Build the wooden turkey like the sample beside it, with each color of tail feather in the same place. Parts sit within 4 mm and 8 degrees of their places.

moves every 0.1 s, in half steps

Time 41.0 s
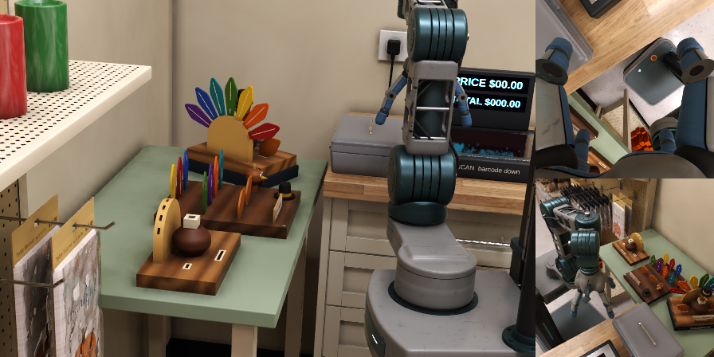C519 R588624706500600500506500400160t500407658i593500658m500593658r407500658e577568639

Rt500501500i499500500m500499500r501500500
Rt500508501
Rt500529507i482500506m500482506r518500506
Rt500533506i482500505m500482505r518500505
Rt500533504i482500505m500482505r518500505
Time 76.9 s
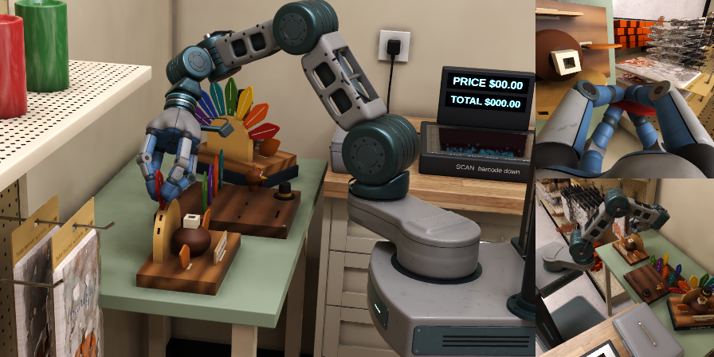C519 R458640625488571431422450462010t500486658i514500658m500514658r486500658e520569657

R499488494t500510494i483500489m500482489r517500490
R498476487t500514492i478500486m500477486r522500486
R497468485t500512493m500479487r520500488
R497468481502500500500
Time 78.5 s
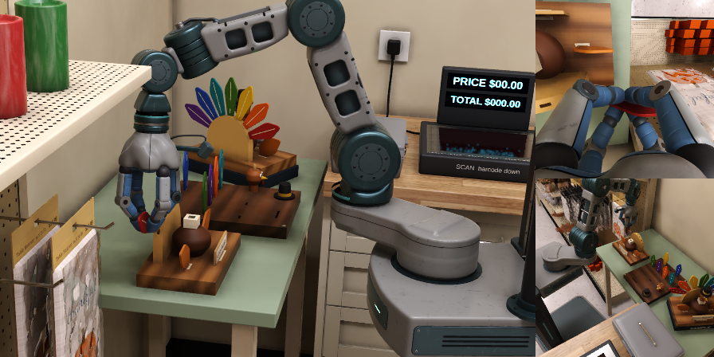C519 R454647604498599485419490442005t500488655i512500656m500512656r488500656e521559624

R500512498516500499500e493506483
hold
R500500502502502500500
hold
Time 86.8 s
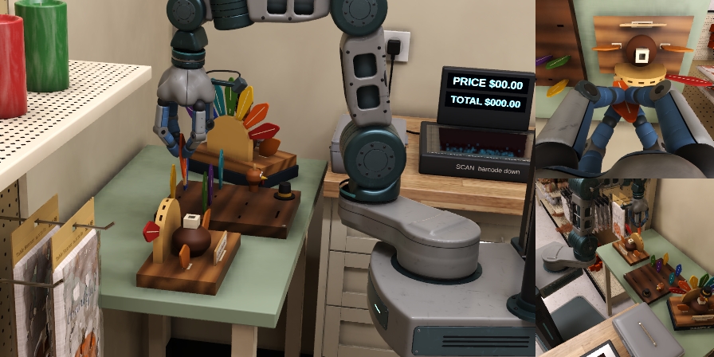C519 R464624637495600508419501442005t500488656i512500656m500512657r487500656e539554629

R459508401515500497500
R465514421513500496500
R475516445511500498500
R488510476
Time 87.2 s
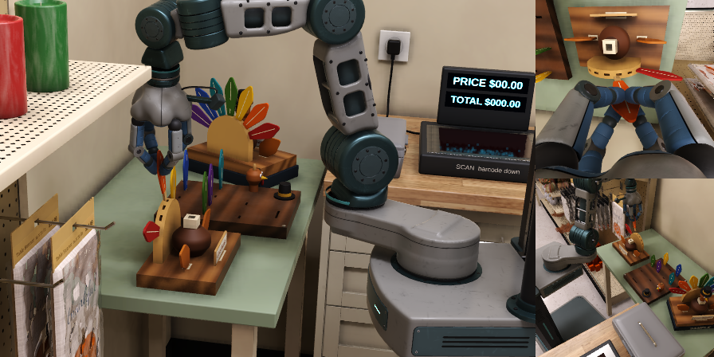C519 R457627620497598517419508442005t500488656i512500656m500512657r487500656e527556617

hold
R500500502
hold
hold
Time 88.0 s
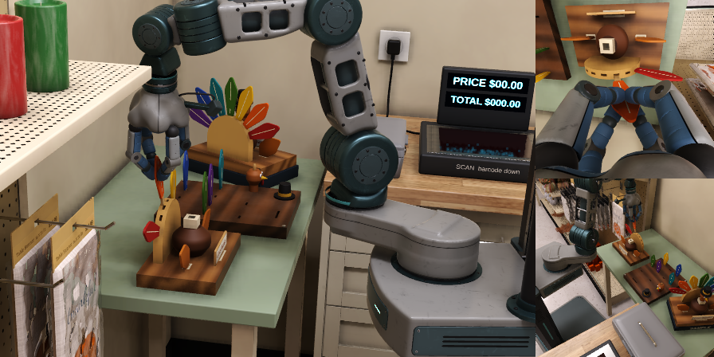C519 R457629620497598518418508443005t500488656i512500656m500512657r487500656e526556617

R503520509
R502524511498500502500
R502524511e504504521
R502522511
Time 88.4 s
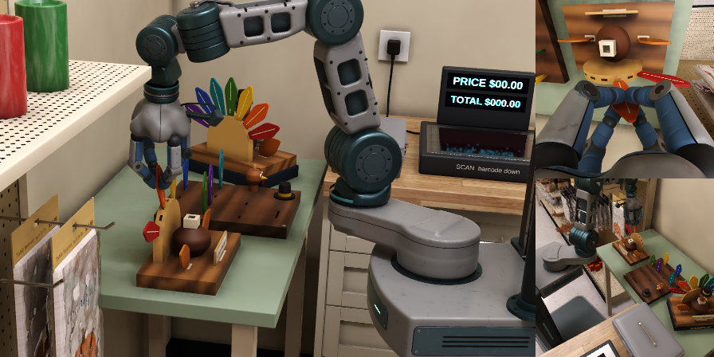C519 R457634622497598517418508443005t500488656i512500656m500512657r487500656e527557620

R501514506
hold
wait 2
Rt500506497i490500495m500489494r510500495
R500500500t500501500i501500500m500500501r501500500
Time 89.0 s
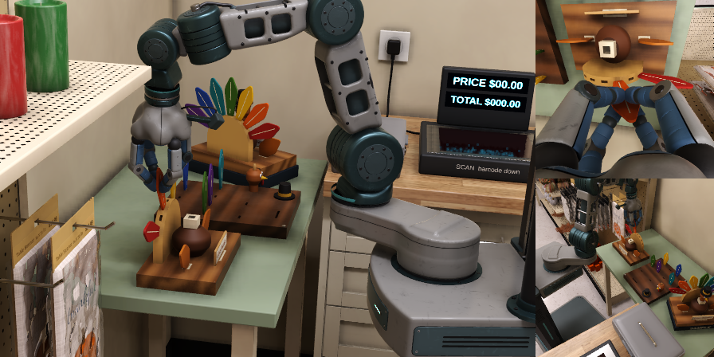C519 R457635623497598517418507443005t500488656i512500656m500512657r487500656e528557621

R500498500t500498500i502500500m500502500r498500500
Rt500496500i504500500m500504500r496500500
R498500502490500500500t500493500i506500500m500506499r493500500
R498500502480500500500t500492500i507500500m500507499r493500500
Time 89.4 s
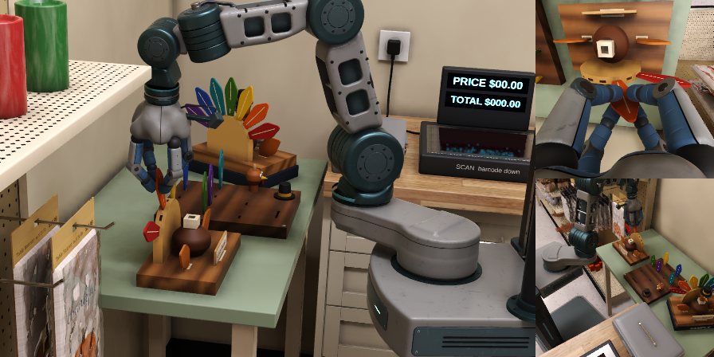C519 R457635623497599513418505442016t500483657i517500657m500517657r482500657e528557622

R499498504473498501500m500505500
R501500504469498503500t500498501i503500501r498500501
R502500502467500502500
R501500504465500500500
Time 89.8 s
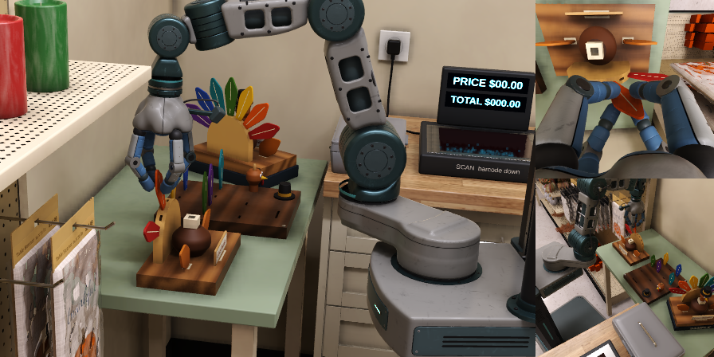C519 R457635623495600492419491442023t500479658i521500658m500521657r478500658e530557630

R499500504465498500500r501500500
R499502504467498502500
R502502502469500503500
R502500502473500501500
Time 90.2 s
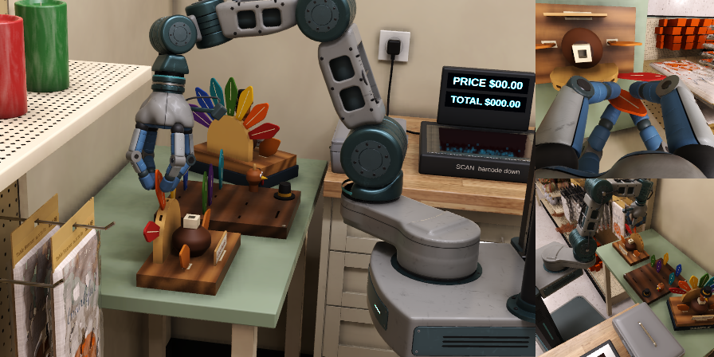C519 R457635623494595470419478445023t500479658i521500658m500521657r479500658e528559638

R500502502484500499500
hold
hold
hold
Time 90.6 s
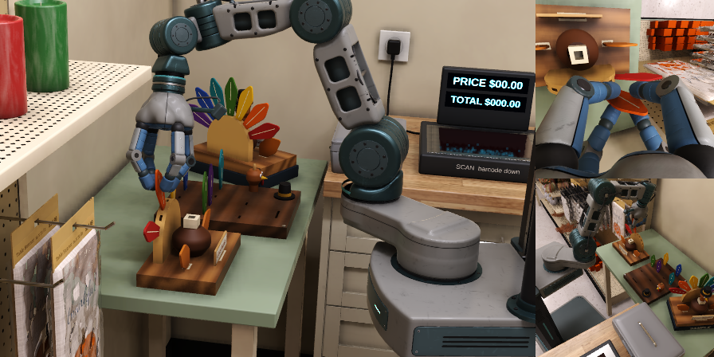C519 R457635623495594466419476446023t500479658i521500658m500521657r479500658e526560640

R500498500498500500500t500506500i494500500m500496501r505500500
R500498500496502497500
Rt500506500i494500500r505500500
R498502500t500506500i494500500m500494500r506500500
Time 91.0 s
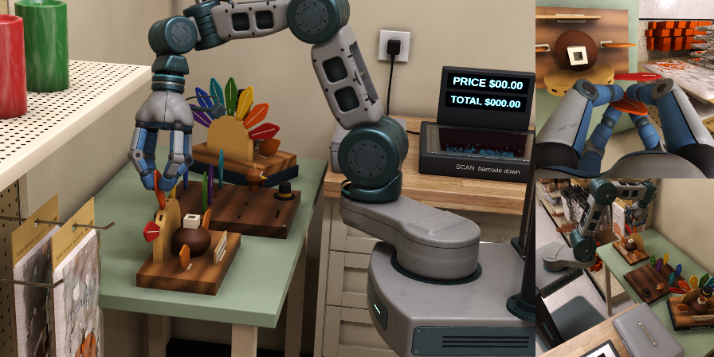C519 R457635623495593465418476447014t500485658i516500658m500518658r483500658e525560640

Rt500506500i494500500m500494500r506500500
Rt500501500i494500500m500494500r501500500
Rt500504497i495500497m500495497r505500497
R500498498t500510494i487500492m500487492r514500492
R499488494t500516491i480500487m500479487r522500487
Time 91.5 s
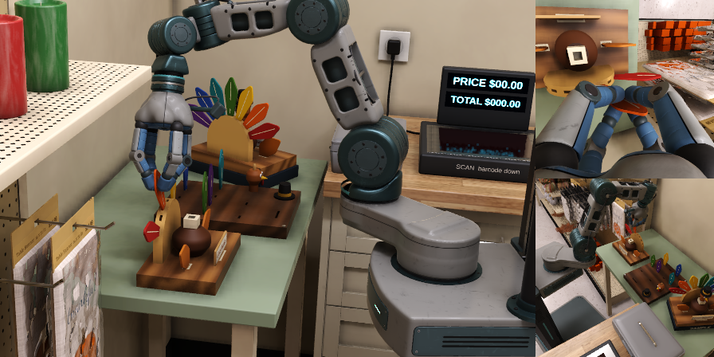C519 R457635623496593465418476447007t500488658i512500658m500514658r486500658e524560640

R498476489t500516491i478500486m500478486r523500486
R497470485
R496472479504500499500
R492490462514498499500m500480488
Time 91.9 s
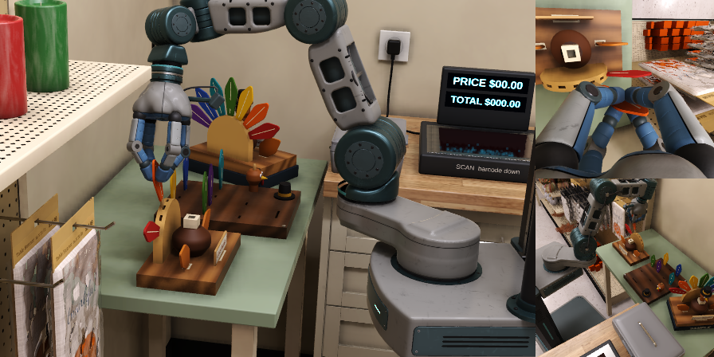C519 R456630619496594466418477447005t500489657i511500657m500513657r487500657e523560638

R491512446525498496500
R494522444531498495500
R496522457533500498500
R499520471533500498500
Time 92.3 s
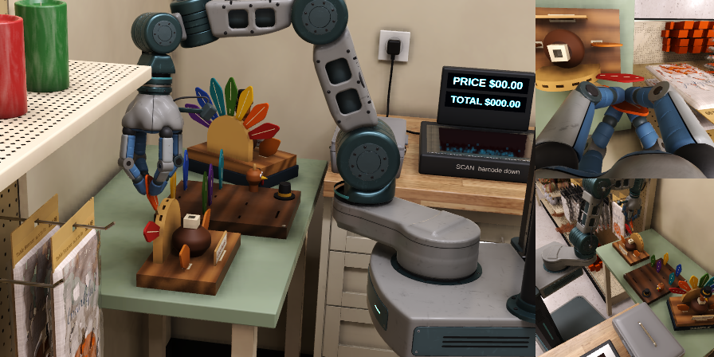C519 R454633610499599485419490443005t500489657i511500657m500513657r487500657e524558628

R501514482529500497500
R502508490
R500504498
R502500502502500500500
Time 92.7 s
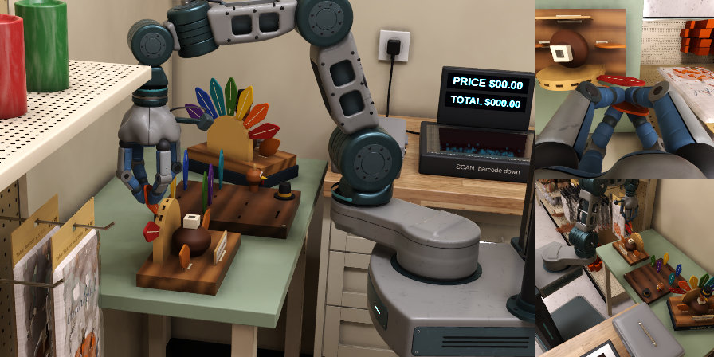C519 R454635608500600497419499442005t500489657i511500657m500513657r487500657e524558623

R500500500
hold
hold
R501504504
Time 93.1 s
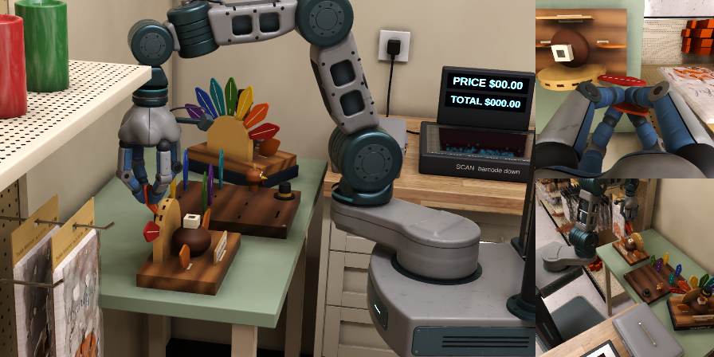C519 R454635608500600498419499442005t500489657i511500657m500513657r487500657e524558623

R503506505500498502500
R503508507
R502510511
R501514514
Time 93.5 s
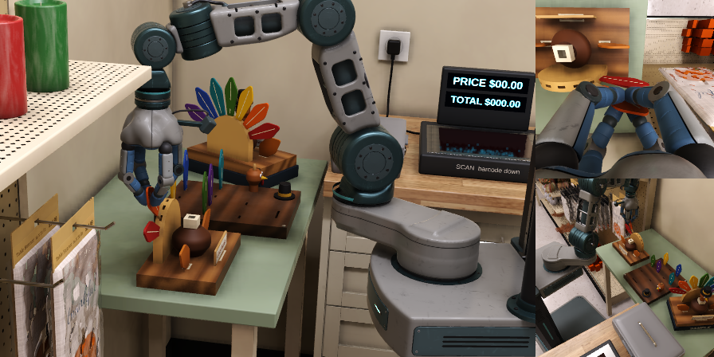C519 R455637609499600498419498441005t500489657i511500657m500513657r487500657e525558623

R503518519
R504520521
R506526525
R503526527
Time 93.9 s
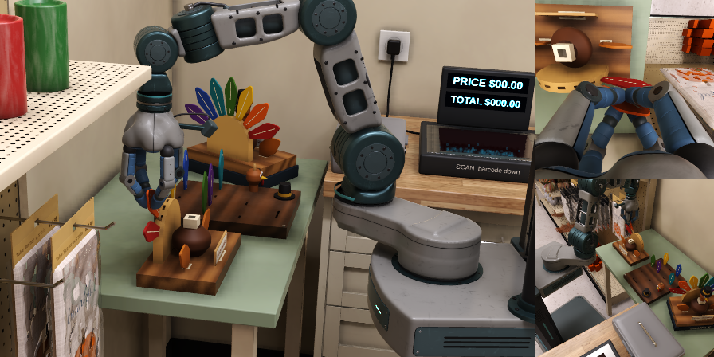C519 R455639610498600498420497440004t500489657i511500657m500513657r488500656e525558624

R502522525
hold
hold
R502502502
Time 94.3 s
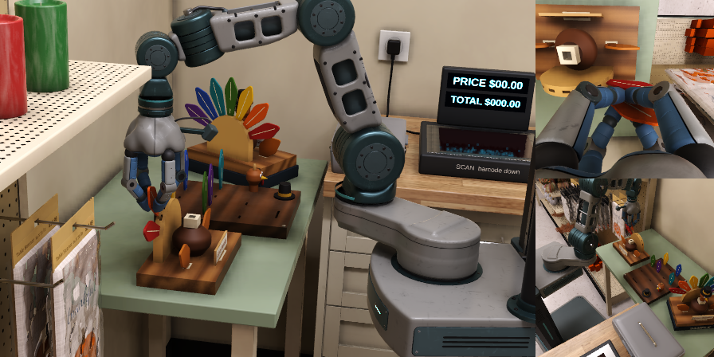C519 R455641613499600498419498441004t500489657i511500657m500513657r488500656e525558625

hold
hold
R499494496
R497486491
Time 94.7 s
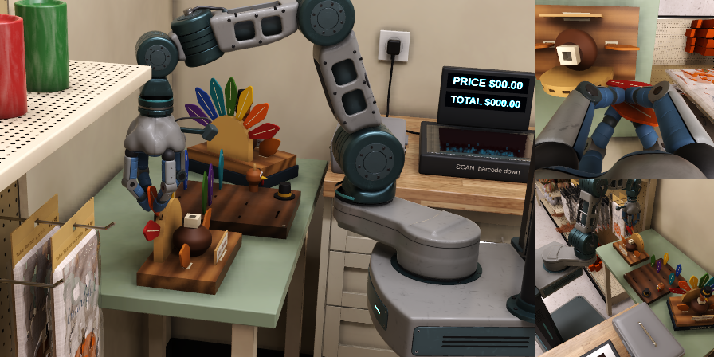C519 R456641613499600498419498441004t500489657i511500657m500513657r488500657e525558625

R497488491
hold
hold
hold
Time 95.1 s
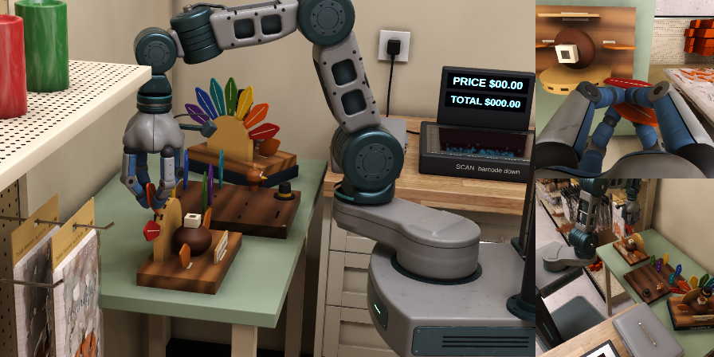C519 R455639612499600498419498441004t500489657i511500657m500513657r488500657e525558625

R500502500502502498500
R500506500505502497500
R500508502
R501508504
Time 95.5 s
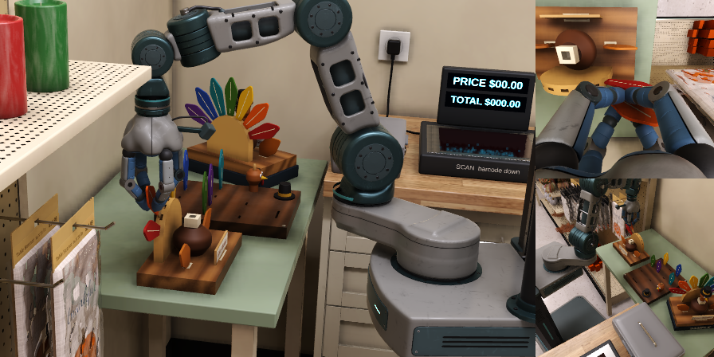C519 R455641613501600500419501442004t500489657i511500657m500513657r488500657e524558624

R504512513
R503516517
R503520519
R503518519
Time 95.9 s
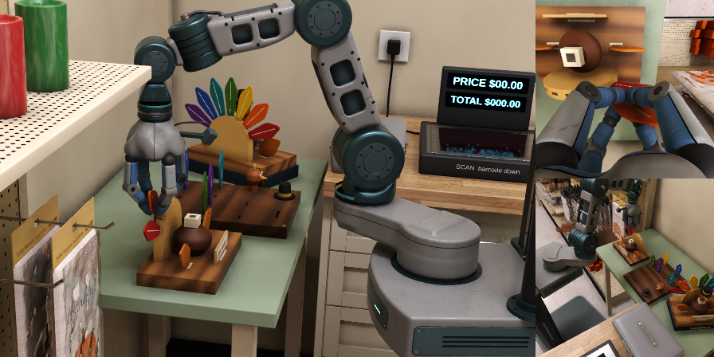C519 R456644616501600500419501442004t500489657i511500657m500513657r488500657e524559625

R502512513
hold
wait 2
Rt500508496i489500494m500489494r511500494
R500498502t500499500i499500500m500500501r499500500
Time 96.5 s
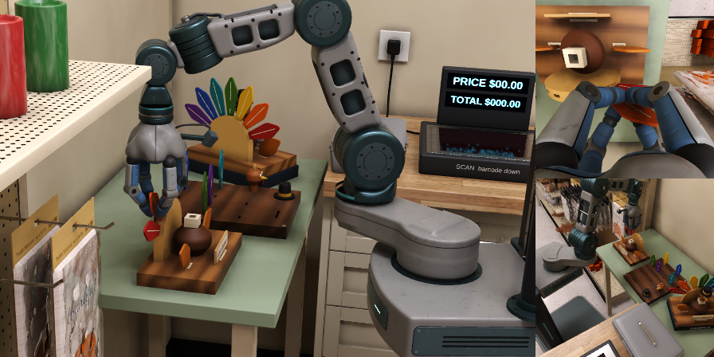C519 R456645617501600500419500442005t500489657i511500657m500513657r487500657e524559626

Rt500498500i502500500m500502500r498500500
R499498504t500496500i504500500m500504500r496500500
Rt500489499i511500499m500510499r490500499
R502496500t500488499i512500499m500512499r488500499
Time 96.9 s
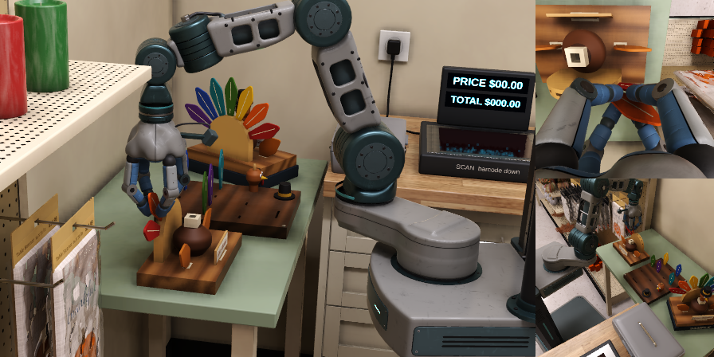C519 R456645618501600500419500442019t500481657i518500657m500519657r481500657e524559626

R500484498t500490500i510500500m500509500r491500500
R499470496t500497501i504500501m500503501r497500501
R499460496
R500456500
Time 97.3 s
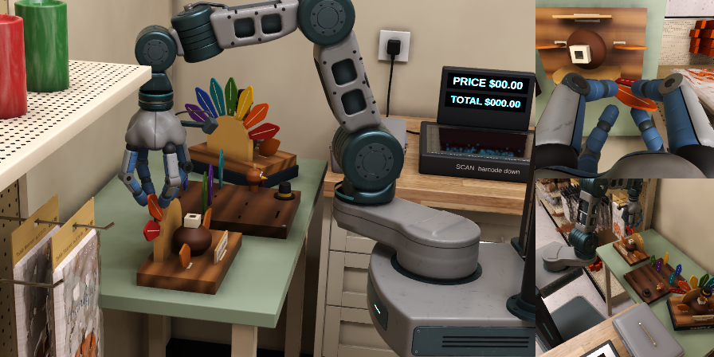C519 R456638617501600500419500442031t500475658i525500658m500525658r475500657e525558625

R499450508t500501500i499500500m500499500e507498507
R497448518r501500500e506500511
R496458548
R492478578498500500500
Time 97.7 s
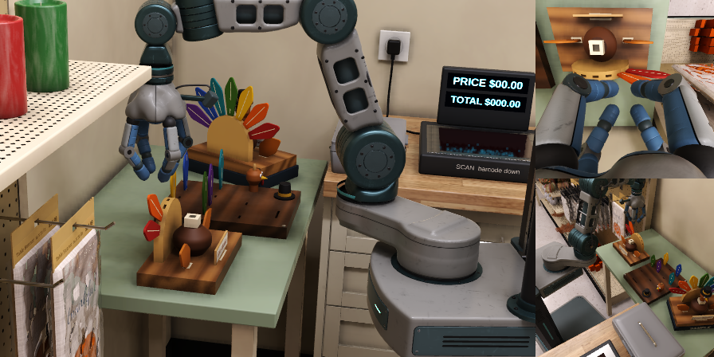C519 R455628624501600500419500442029t500476657i524500658m500525658r476500657e527558628

R489504598496500501500
R490522604496500501500
R490528602496500501500
R490524602493500503500
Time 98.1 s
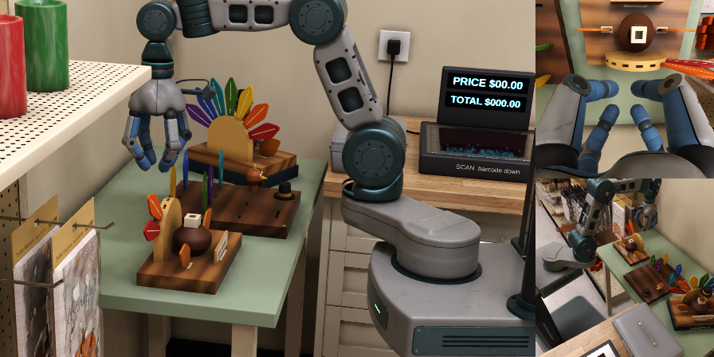C519 R453633645500600496419498442029t500476657i524500658m500524658r476500657e524560636

R494522604493500503500
R500522606493500505500
R504524602491500506500
R508526603491502506500
